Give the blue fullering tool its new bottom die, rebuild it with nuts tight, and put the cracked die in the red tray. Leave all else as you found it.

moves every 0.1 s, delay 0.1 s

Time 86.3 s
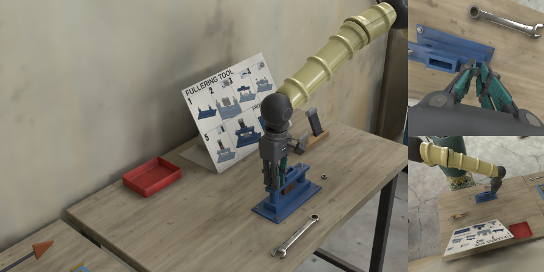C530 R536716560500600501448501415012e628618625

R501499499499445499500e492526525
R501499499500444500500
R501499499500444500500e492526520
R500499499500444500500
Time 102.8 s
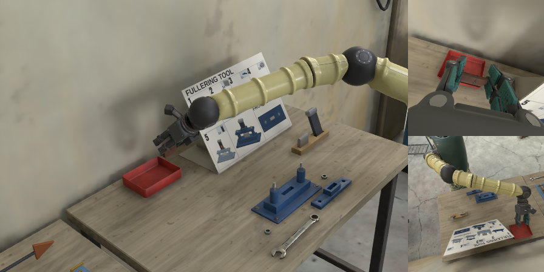C530 R451705601447568550568499573049e596659603

R467531508
R478534505
R489529502
R497517500
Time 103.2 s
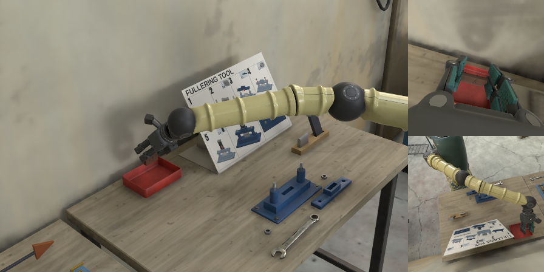C530 R439717604446567550568500573049e590676592

hold
hold
hold
R501499500
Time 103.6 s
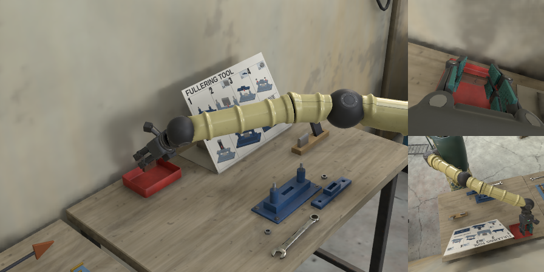C530 R439720604446567551568500573049e589677591

hold
R500502500
R500509500
R500516499
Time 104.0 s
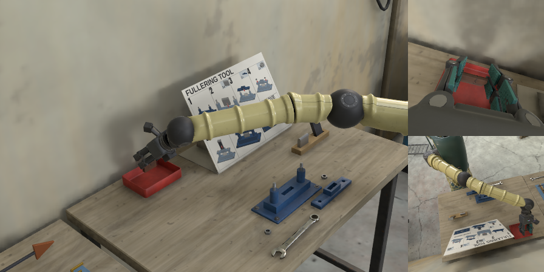C530 R439722604446567551568500573049e589678592

R501519500
R501518500e499509504
R501515500e498509503
R500511499e499507501
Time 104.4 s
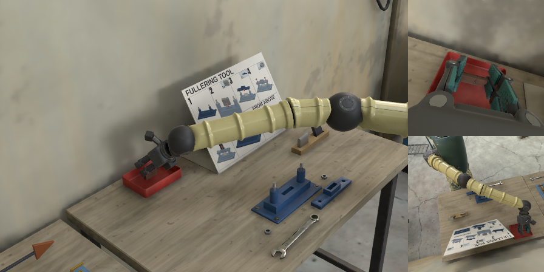C530 R439729604446567551568500573049e589680593

R500504499
hold
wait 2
R500502500
R500503500
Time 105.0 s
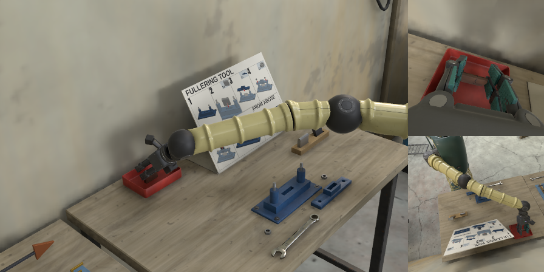C530 R439731604446567551568500573049e589682593

R500504500
hold
hold
R500500500
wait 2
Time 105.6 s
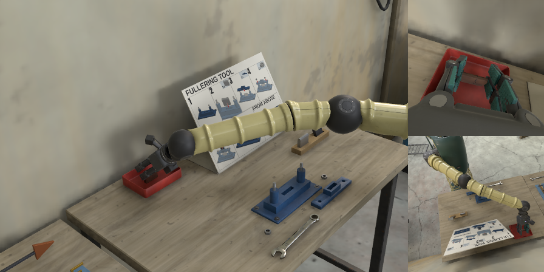C530 R439731604445567551568500573049e589682593

hold
R500499500
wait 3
R500500500500500500517
hold
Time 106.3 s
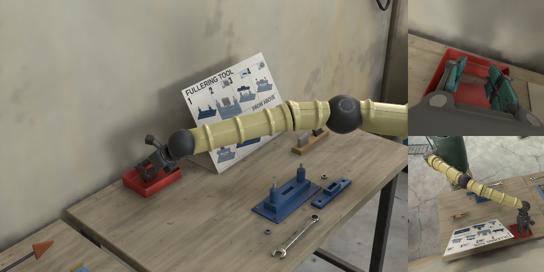C530 R439731604446567551568500573049e589682593

hold
hold
R501497500
R501489500
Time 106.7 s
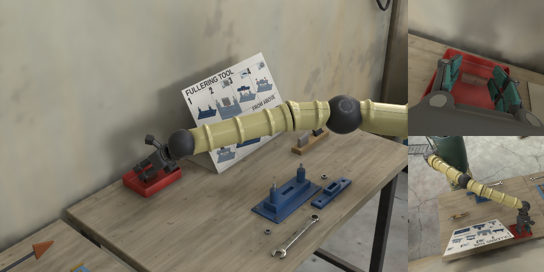C530 R439731604446567551568500573066e589683592

R503479500
R512470499
R523468499
R535479500e518455543
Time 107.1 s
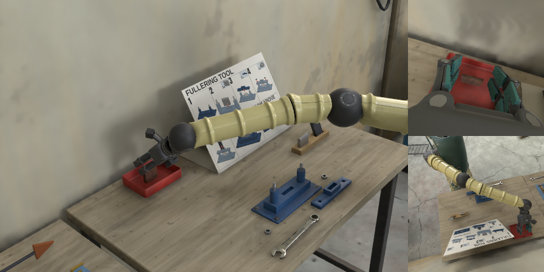C530 R442722604445566551568500573066e592669600

R542494499499500499500e523460546
R548501499e525461543
R553501499499500498500e527463540
R555500498498501498500e527466536
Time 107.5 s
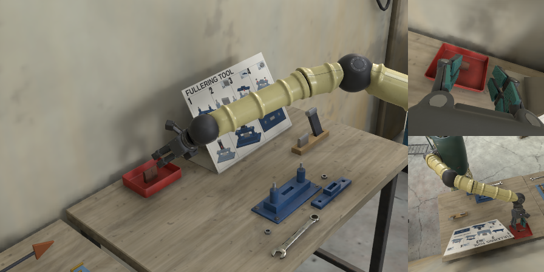C530 R461719603445566551568500574066e603652618

R554501498498501498500e528469532
R554501499e527472528
R555501499499500498500e527475526
R554500498e527477524
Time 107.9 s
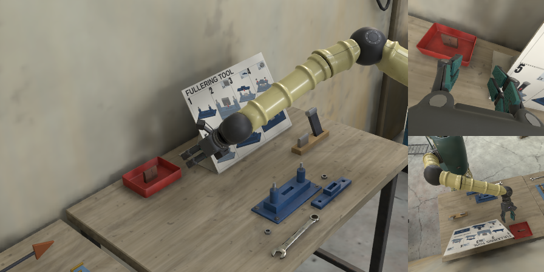C530 R484719602446568550568500574066e616639631

R554501498499501498500e526479522
R555501499499501497500e526480521
R555501499e526482520
R554501500499501498500e527484520
